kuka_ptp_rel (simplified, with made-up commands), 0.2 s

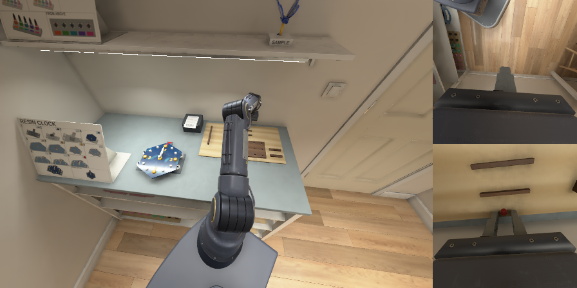R joints 52 52 -40 46 31 60 -21, 300 -800 27, 11 -17 -98, 87 50 1, 26. L joints 61 -33 12 120 -6 76 -21, 171 379 252, 1 0 -100, -48 88 0, 0. Torso joints 535. Base. Head -54 49. Camera 17 -65 686, 39 -53 -75, -81 -59 0

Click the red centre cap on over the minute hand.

R: PTP_REL {A1 0.08, A2 0.15, A3 0.09, A4 0.06, A5 0.04, A6 -0.21, A7 -0.06}
